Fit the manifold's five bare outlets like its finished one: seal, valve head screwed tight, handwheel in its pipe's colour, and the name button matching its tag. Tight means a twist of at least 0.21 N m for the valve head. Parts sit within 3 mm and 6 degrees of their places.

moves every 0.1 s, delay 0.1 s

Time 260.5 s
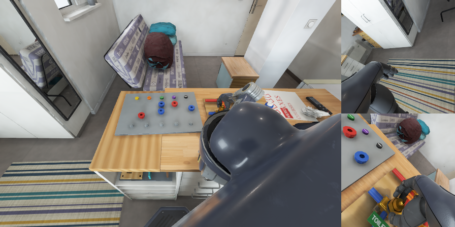C548 R578640388500600499457501590029t515525624i524569625m506569625r490540565l479538559e547621315 L373621242500600500570500429096t515512623i521394624m504394625r487393622l472396602e414605158 E455548

R501498499501463501500t500499500i500501500m500501500
R500498499501480501500t500504499i499500500m501500500l500501499
R500499499500497500500t501511497i499497499m500497499r500500497l500500498
R500499499500511500500t501517496i499492499m500492498l501500497
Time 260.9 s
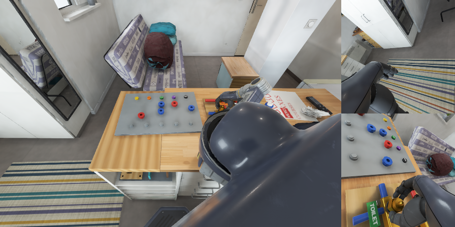C548 R578640387500600500429500571026t516527624i523568625m507568625r490540565l479539559e553616319 L373621242500600500570500429096t515512623i521394624m504394625r487393622l472396602e414605158 E455548

R499499499500530500500t501516496r500500497l501500497
R499499499500547500500i499494499r500500497
R499499499500554500500t502515496i499494498m500494498r500500497l501500497
R499499499500555500500r500500497
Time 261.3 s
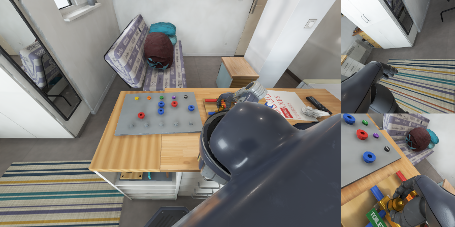C548 R578640388500600499482501598023t514529624i523566625m506567625r490540561l479539556e543624312 L373621243500600500570500429096t515512623i521394624m504394625r487393622l472396602e414605158 E455548

R500500499500556500500r500500497l500500498
R500499499501556499500l500500498
R500499499500555499500e484503497
R501499500500555500500t503515496m499493498r499501498l500501498
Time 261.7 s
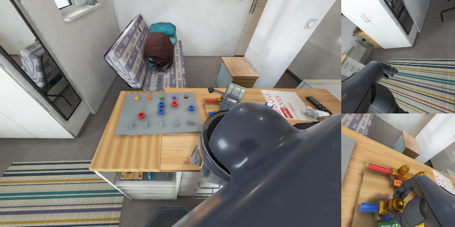C548 R578640387499600499561501579023t514529624i524567625m507567625r491540558l479539553e533628307 L373621243500600500570500429096t515512623i521394624m504394625r487393622l472396602e414605158 E455548

R501499500500556499500
R501499499500553499500
R501499499500538499500
R501499499500521499500t502514496i499493499r500502499l500501499
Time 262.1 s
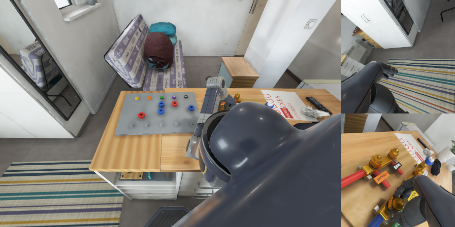C548 R578640387500600500598500518023t515529624i524567625m506567625r490541557l479540552e529624316 L373621242500600500570500429096t515512623i521394624m504394625r487393622l472396602e414605157 E455548

R501499499500509500500
R502499499500503500500
Rt502513496m500494498l500501500
R501499499t502511497i499495499m500495499
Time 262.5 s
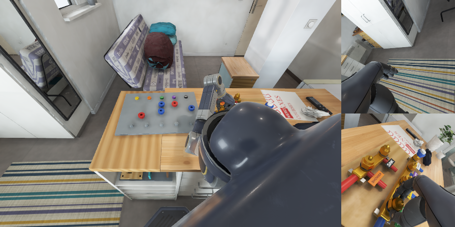C548 R578640388500600500600500510023t516529624i524567625m506566625r490543556l478541551e529622317 L373621242500600500570500429096t515512623i521394624m504394625r487393622l472396602e414605158 E455548

R501499499500499500500t501508498i499496499m500497499
R501499499500494500500t500503500i500499500m500499500
R501499499500486500500t500499500i500501500m500501500l500499500
R501500499500469501500t500499500i500502500m500502500
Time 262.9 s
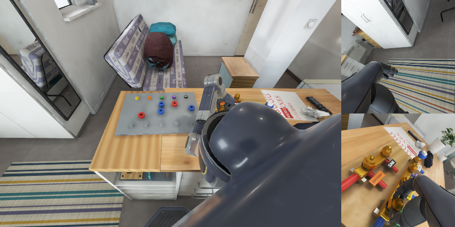C548 R578640387500600500598500520025t516527625i524567625m506567625r490543556l478542551e529624315 L373621242500600500570500429096t515512623i521394624m504394625r487393622l472396602e414605157 E455548

R500500499500454501500t499498500i500504500m500504500
R500500498500447500500t499497500i500504500m500504500
R501499499501445500500m500502500
R501499499501445500500t500497500i500501500m500501500r500498503l500500503e519501494
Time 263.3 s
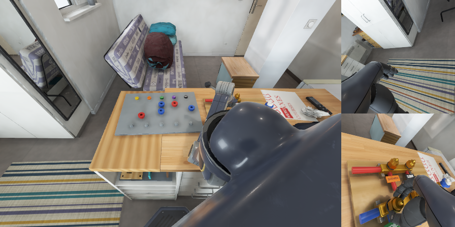C548 R578640388500600499557501582032t516524624i524571625m506571625r490543556l478541551e533628307 L373621242500600500570500429096t515512623i521394624m504394625r487393622l472396602e414605158 E455548

R500500499501445501500t500498500r500498506l501499503
R500500500501445501500r500498506l501498506
R501499500501445501500t499505500i500496500m501496500r500499507l501499507
R501499500500445501500i500495500m501495500
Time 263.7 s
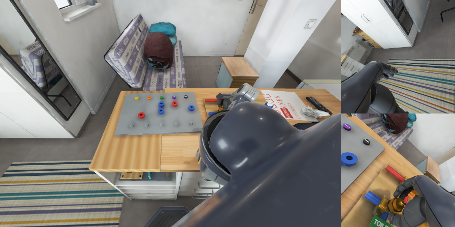C548 R578640388500600500477501597032t515523624i524571625m506570625r490540563l478539557e544624312 L373621242500600500570500429096t515512623i521394624m504394625r487393622l472396602e414605158 E455548

R501499499500448501500i500495500r500500503
R500499499501462501500t500503499i500499499m500499499l501500500
R500499499501480501500t501509498i499497499m500497499r500501498l501500498
R500499499500497500500t501515496i499495499m499494498r500500497
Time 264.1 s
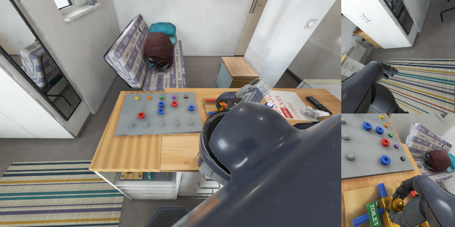C548 R578640387500600500428500570025t516527624i524567625m506567625r490540565l479539559e554616319 L373621242500600500570500429096t515512623i521394624m504394625r487393622l472396602e414605157 E455548

R500499499500511500500t500513496m500495498r500500497l501500497
R499499499500530500500t499511497m500494498r500500497
R499499499500547500500t500511497i500495499r500500497l500500497
R500499499500554500500i500496499r500500497
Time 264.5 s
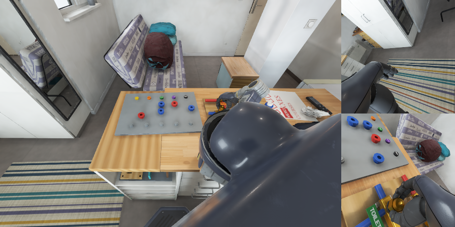C548 R578640388500600500463500593023t514528624i523565625m507567625r490540562l479539556e546622314 L373621243500600500570500429096t515512623i521394624m504394625r487393622l472396602e414605158 E455548

R500499499500555500500t502513497r500500497l500500498
R500499499500555500500t503513497i499495499m499493498r500501497l500501498
R501499499500555499500l500501498
R501499499500555499500t503511498i499496499m500494498r500501498l500501498
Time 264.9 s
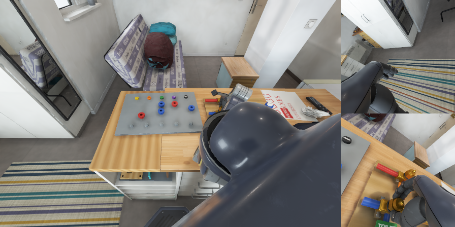C548 R578640387499600500544501590023t514529624i524566625m506567625r490541558l479540553e535628307 L373621242500600500570500429096t515512623i521394624m504394625r487393622l472396602e414605158 E455548

R501499499500555499500t502509498m500495499l500501498
R501499499500555500500t501507498i499497499m500496499r499501499
R501499499500552500500t501505499i499498499m500497499
R501499499500538499500t501503499m500498499r499501500
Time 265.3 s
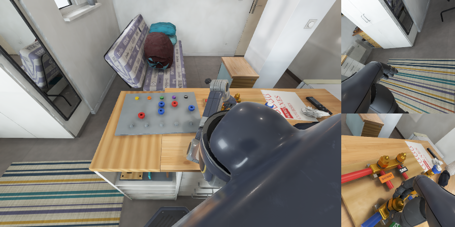C548 R578640387499600500596501529024t515528624i524566625m506567625r490542557l478541551e529625314 L373621242500600500570500429096t515512623i521394624m504394625r487393622l472396602e414605157 E455548

R501499499500520499500t500502500i500499500l500500501
R501498498500503500500t500501500m500499500
R501499498500489500500t500501500i500501500m500501500r500499500l501500500
R501500499500470500500t500499500i500502500m500502500l500500499
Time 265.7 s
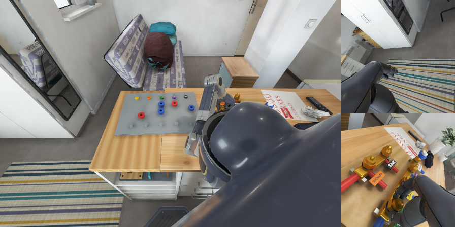C548 R578640387500600500598500520026t516527625i524567625m506567625r490542557l478541552e528624315 L373621242500600500570500429096t515512623i521394624m504394625r487393622l472396602e414605157 E455548

R500499499499453501500t500498499i500504500m500504500e511513475
R500499499500446500500t499496499i500504500m500504500
R501499499501445500500i500503500
R501500499501445500500i500501500r500500503l501498502
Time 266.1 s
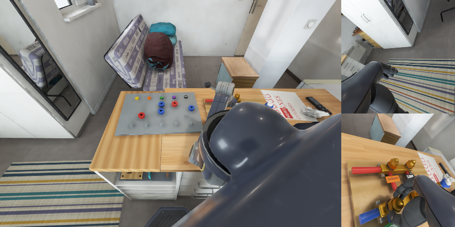C548 R578640387500600499557501582033t515523624i524571625m506572625r490541557l478541551e534628307 L373621242500600500570500429096t515512623i521394624m504394625r487393622l472396602e414605158 E455548

R500500500501445501500r500499504l501497503
R500499500501445501500t500499501r500502505l501499505
R501499500501444500500t500503501i500496500m500496500r500500507l501500507
R501499500501444500500t500504500i500495500m500495500
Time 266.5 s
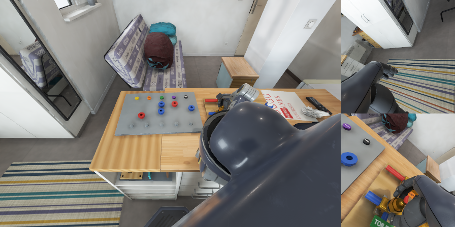C548 R578641387501600499477501597034t515522624i524571625m506571625r490541563l479539557e544624312 L373621242500600500570500429096t515512623i521394624m504394625r487393622l472396602e414605158 E455548

R501498499501448501500t500505500i500495500m500495500
R501498499500463501500t500504499i500499499m500499499
R500499499500480501500t500509498i499497499m500497499r500500498l500500498
R500499499500497501500t501515496i499494498m500494497r500500497
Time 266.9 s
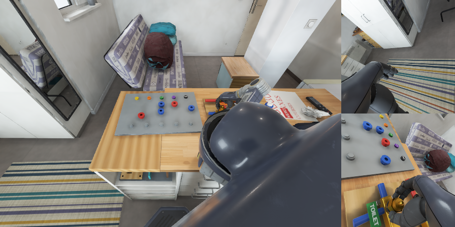C548 R578641387500600500428500569025t516527624i524567625m506567625r490541566l479539560e553616319 L373621242500600500570500429096t515512623i521394624m504394625r487393622l472396602e414605157 E455548

R500498499500511500500t501516496i499493499m500492498l501500497
R499499499500530500500r500500497l501501497
R499499499500547500500t501515496i499493499r500500497
R500499499500554500500l500500498
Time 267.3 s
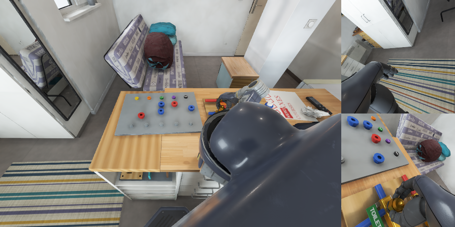C548 R578641387500600499463501593023t515528624i524565625m506567625r490541562l479540556e546622314 L373621242500600500570500429096t515512623i521394624m504394625r487393622l472396602e414605158 E455548

R500499499501555500500t502514496i499495498r500500497l500500498
R500499499500555499500t503512497i499496499m500495498l500500498
R501499499500555499500t503510498i499497499m500496498r500501497l500501498
R501499499500556500500t503509498m500495498r500501497l500501498
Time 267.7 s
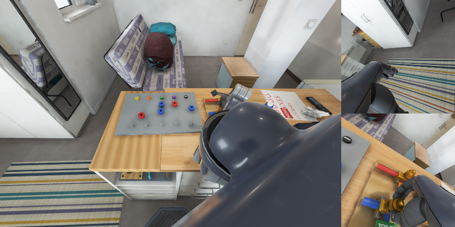C548 R578641387499600500543501590023t515528624i524566625m506567625r490541559l479540553e535628306 L373621242500600500570500429096t515512623i521394624m504394625r487393622l472396602e414605158 E455548

R501499499500556500500l500501498
R501499499500555499500i499495499m499494498r500501498
R501499499500552499500e492488525
R501499499500538499500
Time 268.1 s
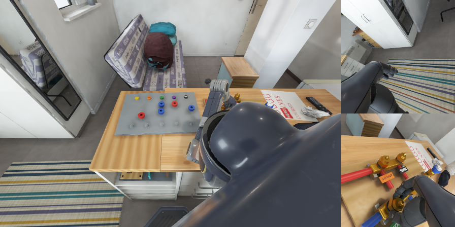C548 R578641388499600501596501529023t516528624i523566625m506567625r490542556l478541551e529625313 L373621242500600500570500429096t515512623i521394624m504394625r487393622l472396602e414605157 E455548

R501499498499520499500t500508498i500496499m500496499r500501500
R501499498499503500500t500503500i500499500m500499500
R501499498500489500500t500499500i500501500m500501500r500499500
R501499498500470501500t500498500i500503500m500503500r500499500
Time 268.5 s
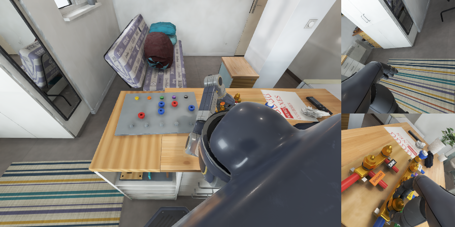C548 R578640387500600500598500520025t516527625i524567625m506567625r490542556l478541551e529624315 L373621242500600500570500429096t515512623i521394624m504394625r487393622l472396602e414605157 E455548

R500500499500453501500t499497500i500504500m500504500
R500500499500446500500i500503500m500504500
R500499499501445500500t500497500m500502500r500500501l500499501
R501499500501444500500r500498503l500499504
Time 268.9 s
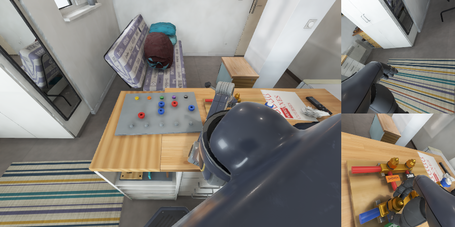C548 R578641387500600499557501582032t516524625i524571625m506571625r490541557l478541551e533628307 L373621242500600500570500429096t515512623i521394624m504394625r487393622l472396602e414605158 E455548

R501499500501444500500t500498500i500501500m501500500r500499506l500499503
R501499500501445501500t499499500l501499506
R501499500501445501500t499505500i500495500m500496500r500500507l501499505
R501499500501444501500
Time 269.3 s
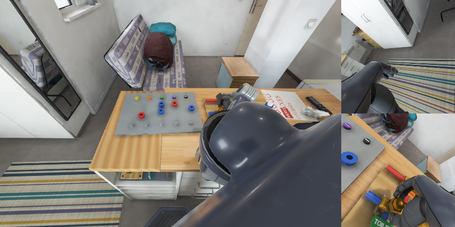C548 R578641387500600499477501597033t515523624i524571625m506571625r490540563l479539558e543624312 L373621242500600500570500429096t515512623i521394624m504394625r487393622l472396602e414605158 E455548

R500498500501447501500i500495500m500495500
R500498499501463501500t500503500i500499500m500499500r500501500
R501498499501480501500t501509498i499497499m500498499r500501498l500500499
R500499499501491500500t501515496i499494498m500495498r500500497l500500497
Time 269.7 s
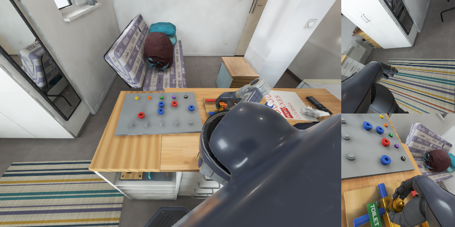C548 R578640387500600500428500569025t516527625i524567625m506567625r490541565l479539559e553616319 L373621242500600500570500429096t515512623i521394624m504394625r487393622l472396602e414605158 E455548

R500499499500497500500t500513496r500500497l501500497
Rt499513496i499493498m500494498r500500497
Rr500500497l501501498
Rr500500497l500500498
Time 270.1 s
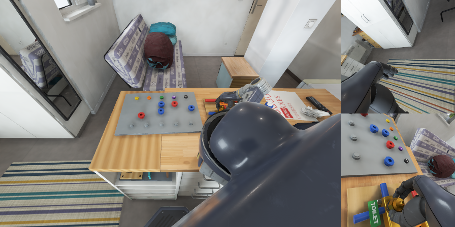C548 R578641387500600500426500567023t517528624i524566625m506566625r491540562l479539556e554616319 L373621242500600500570500429096t515512623i521394624m504394625r487393622l472396602e414605158 E455548

Rt498513496l500500498
R500498500501503500500t498514496m500494498r499500497l500500498
R500498500501509500500
R500498500500522500500r500501497l500501498
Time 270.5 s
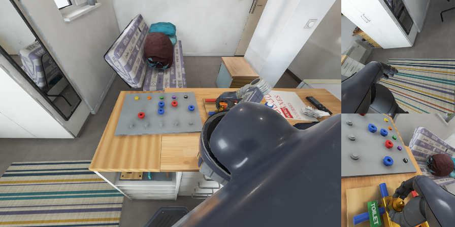C548 R578641387500600500430500572023t515528624i523565625m506566625r490540559l479540553e553617319 L373621242500600500570500429096t515512623i521394624m504394625r487393622l472396602e414605158 E455548

R500499500500540500500
R500499500500551500500
R501498499500555500500t501513497i500496499r499501499l500501499
R501499499500555499500t502512497
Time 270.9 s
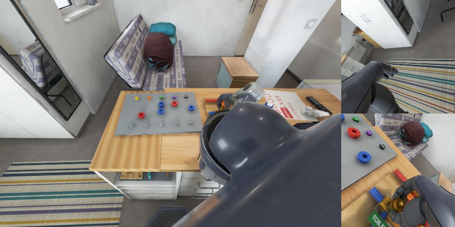C548 R578641388499600499493501600023t513528624i524565625m506567625r490541557l479541552e541626310 L373621243500600500570500429096t515512623i521394624m504394625r487393622l472396602e414605158 E455548

R501499499500555499500r499501499l500501499
R501499499500555500500t502510497m499494498r500502499
R501499499500555500500t502510498e487499502
R501499498500555499500i499496499
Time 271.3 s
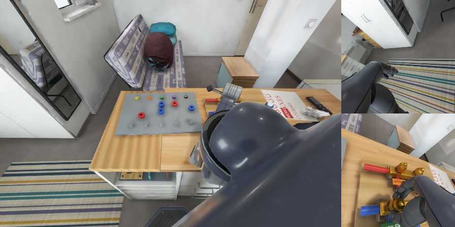C548 R578641388499600500570501572023t515528624i524565625m506567625r490543556l478542551e532628307 L373621242500600500570500429096t515512623i521394624m504394625r487393622l472396602e414605157 E455548

R502499498500555499500i499495499m500494498
R501498498500545500500
R501498498500529500500
Rt500505499i499498499m500497499
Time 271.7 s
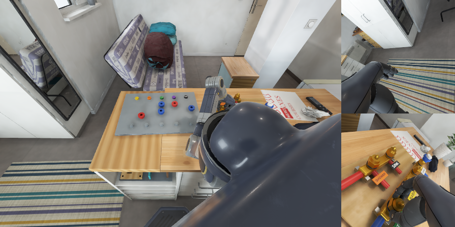C548 R578641387500600500599500514023t515528624i524566625m506567625r490543556l478542551e529623316 L373621242500600500570500429096t515512623i521394624m504394625r487393622l472396602e414605157 E455548

R501498498500497500500t500500499i500500499m499500500
R501499498500479500500t500499500i500502500m500502500
R501499498500460500500t500498500i500503500m500503500
R500499498500448500500t499497500i500504500m500504500
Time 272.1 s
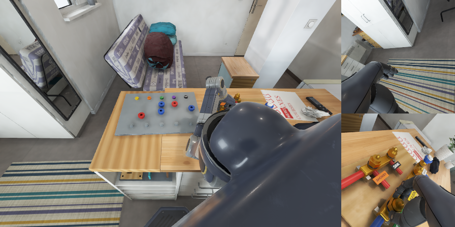C548 R578641387499600500591501542028t516526624i524568625m506569625r490543556l478542551e530626311 L373621242500600500570500429096t515512623i521394624m504394625r487393622l472396602e415605157 E455548

R500499499500445500500m500502500
R501499500501444500500t500497500m500501500r500498502l500499502
R501500500501444500500t500498500r500499504l500499503
R501499500501444500500m500501500r500498507l501497504
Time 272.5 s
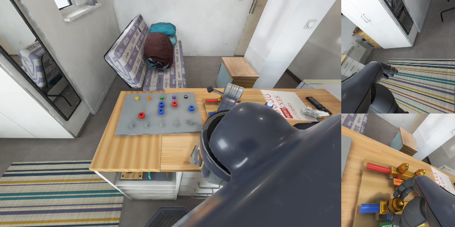C548 R578641388500600499529501596033t515523624i524571625m506571625r490542558l478541552e536628307 L373621242500600500570500429096t515512623i521394624m504394625r487393622l472396602e414605158 E455548

R501499499501444501500l501499505
R501499499502445501500t500505500i499497500m500496500r500499506l501499506
R501498500502445501500r500499504
R501498500501454501500
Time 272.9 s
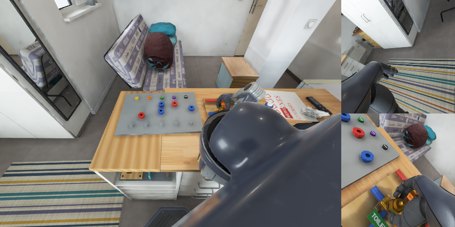C548 R578641388500600499448501586028t516526624i524569625m506569625r490540565l479539559e549620316 L373621242500600500570500429096t515512623i521394624m504394625r487393622l472396602e414605158 E455548

R501498499501471501500t499500500m501500500
Rt500505499m500499500
R500499499501503500500t500511497i500497499m500496498r500500497l500500498
R499499499500521500500t500512497
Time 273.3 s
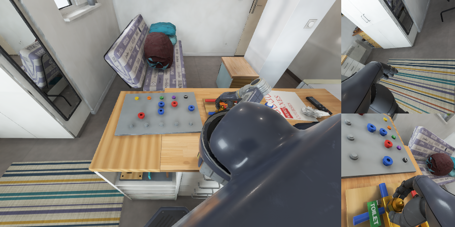C548 R578641387500600500430500572026t516527624i523568625m506567625r490540565l479539559e553617319 L373621242500600500570500429096t515512623i521394624m504394625r487393622l472396602e414605158 E455548

R499499500500540500500t501512497i500496499m500495498r500500497l501500497
R500499500500551500500t502513497i499496500m500494499r500500497l501501497
R500499499500555500500t502515496i499495499m500493498r500500497
R500499499500555499500t502516496r500500497l500500498
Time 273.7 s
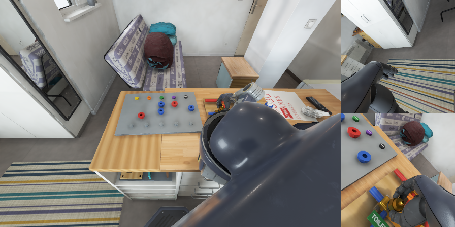C548 R578641388499600499493501600024t515528624i523567625m506567625r490540561l479540555e541626310 L373621243500600500570500429096t515512623i521394624m504394625r487393622l472396602e414605158 E455548

R501499500500555499500i499493498m499491497r500500497l500500498
R501499499501556500500l500500498
R501499499501556499500t503516495r500501498l500501498e486501502
R501499499500555499500
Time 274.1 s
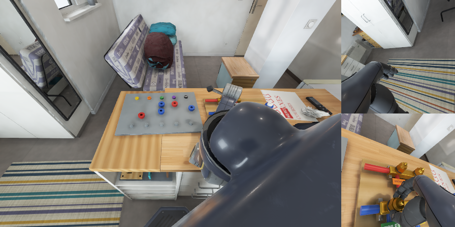C548 R578641388499600500569501572023t515529624i523567625m506567625r490540558l479540553e532628307 L373621242500600500570500429096t515512623i521394624m504394625r487393622l472396602e414605158 E455548

R501499499500555500500
R501499499500546499500t501515496r500501499l500501498
R501498499500529499500
Rt500508498i500497499m500496499l500500499
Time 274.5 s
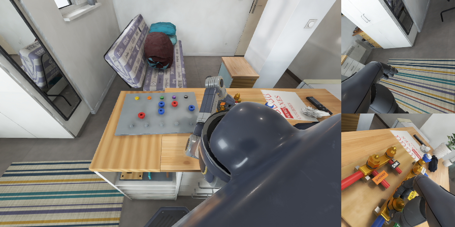C548 R578641387500600500599500514023t516529624i523567625m506567625r490541557l478541551e529623316 L373621242500600500570500429096t515512623i521394624m504394625r487393622l472396602e414605157 E455548

R501498498500497500500t500501500i500501500m500501500r500499501l500499501
R501499498500479500500t500499500i500502500m500502500
R501499498500460500500t500498500i500503500m500503500
R501499498500449500500t500497500i500503500m500503500
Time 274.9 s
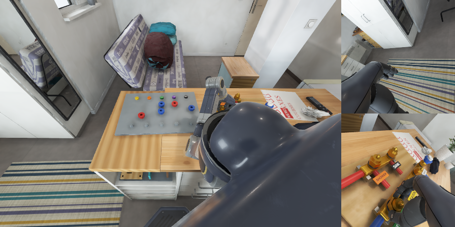C548 R578641387500600500590500543027t517527624i523569625m506569625r491540558l478540552e530626311 L373621242500600500570500429096t515512623i521394624m504394625r487393622l472396602e414605157 E455548

R501500499500445500500
R500500500500444500500t499497500i500500501r500500502l501500502
R500499500501444501500t499497500i500500501m500501500r500500504l500500502
R501499500501445501500r500499504l501499505
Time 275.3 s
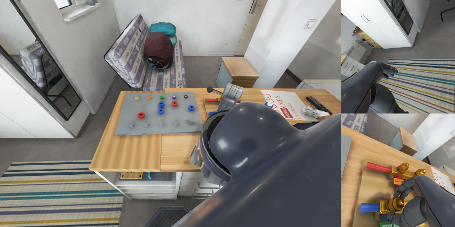C548 R578641387500600499529501596033t516523624i523571626m506571625r491540560l478540554e536628308 L373621242500600500570500429096t515512623i521394624m504394625r487393622l472396602e414605158 E455548

R501499500501445501500i500501500r500500502l500499503
R500499500501444501500t499505500i500495500m501496500r499500505l501499505
R501498500501444501500
R501498499501454501500m500495500
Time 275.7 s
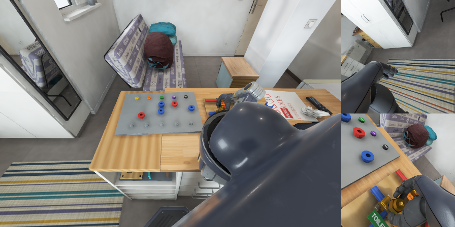C548 R578641388500600499448501585028t515526625i523568626m506569625r490540565l479539559e549620316 L373621242500600500570500429096t515512623i521394624m504394625r487393622l472396602e414605158 E455548

R501498499501471501500t500503499i500498499m500499500
Rt500509498i500496499m500497499r500501498l500500498
R500499499501504500500t501515496i499493498m500495498r500500497
R499499499501521500500t501516496i499492498m500494498l501500497
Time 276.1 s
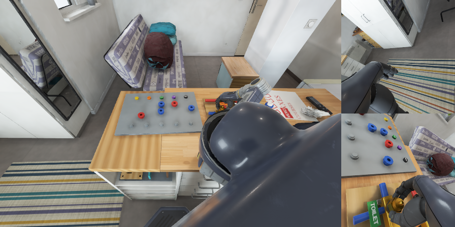C548 R578641387500600500430500572024t515528624i524566625m506567625r490540564l479539558e552617319 L373621242500600500570500429096t515512623i521394624m504394625r487393622l472396602e414605157 E455548

R499499499500540500500r500500497l501501497
R500499499500552500500i499492498m500494498r500500497
R500499499500555500500t502513496i499493498l500500498
R500499499500555500500t502511497i499494498m500495498r500500497l500500498
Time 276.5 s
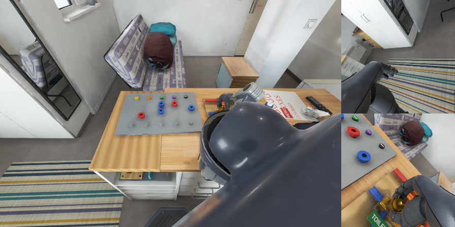C548 R578641387500600499493501600023t514528624i524566625m507567625r490540561l479540555e540626310 L373621243500600500570500429096t515512623i521394624m504394625r487393622l472396602e414605158 E455548

R500499499500555500500t503509498i499495499m500496499l500500498e479510484
R500499499500555499500r500501497l500501498
R501499499500555499500l500501498
R501499499500555499500t502508498r500501498l500501498
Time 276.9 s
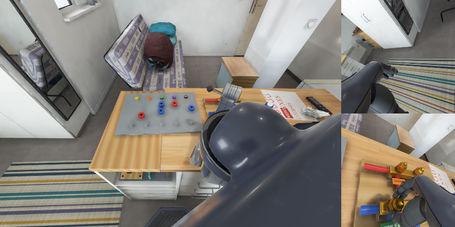C548 R578641387499600500570501572024t516528624i524567626m507567625r490541558l478541553e532628307 L373621242500600500570500429096t515512623i521394624m504394625r487393622l472396602e414605158 E455548

R500499499500555499500t501507499r500501498
R500499499500546499500t500506499i499495499m499497499l500501499
R501499499500529500500r500502499
R501499499500514500500t500505499i499496499m500498499r500501501l501500501
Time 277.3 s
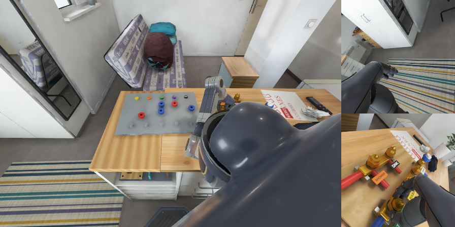C548 R578641387500600500599500514024t515528624i524566626m506567625r490542556l478542551e528623316 L373621242500600500570500429096t515512623i521394624m504394625r487393622l472396602e414605157 E455548

R501499498500505500500t501504499i499497499
Rt501503499m500499499r500499503l501499502
Ri499498499r500499503l500499502
Rt500505499i499496499m500498500l500499502
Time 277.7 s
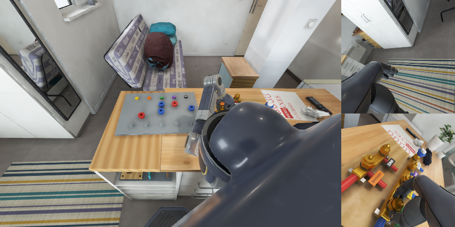C548 R578641387500600500600500510025t516527624i524567625m506567625r490541559l479541553e528623317 L373621242500600500570500429096t515512623i521394624m504394625r487393622l472396602e414605157 E455548

R500498499t500503500i500498500m500499500r500501500l500500501
R500498499500499500500t500501500i501500500m501500500r500500498l500501499
R500498499500496500500t500498500i500501500m500502500r500500498
R500499499500492500500t500497500i500503500m500503500r500500499
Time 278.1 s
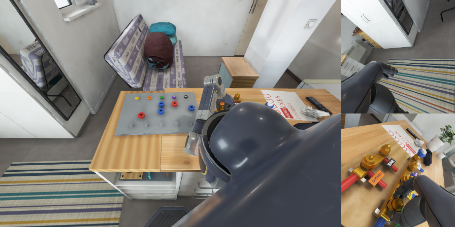C548 R578641387500600500599500512027t516526625i524567626m507568625r490541558l478541553e528623317 L373621242500600500570500429096t515512623i521394624m504394625r487393622l472396602e414605157 E455548

R500499500500480500500t500496500i499504500m500504500
R500500499500465500500m500502500
R501500499500455500500t500497500m500501500r500500502l500500502
R501499499500452501500i500501500m500501500r500500504l500500503
